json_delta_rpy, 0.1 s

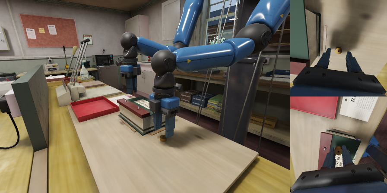R 537 -204 153, 1 0 -100, -91 -42 -1, 24. L 558 53 70, 0 0 -100, 0 100 0, 50. Base. Camera 829 364 321, -52 -80 -30, -83 55 -3

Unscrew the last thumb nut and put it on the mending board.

{"right": {"position": {"x": -18.6, "y": -8.5, "z": -0.9}, "rotation": {"roll": -0.4, "pitch": 0.2, "yaw": -11.1}, "grip": 0.19}}
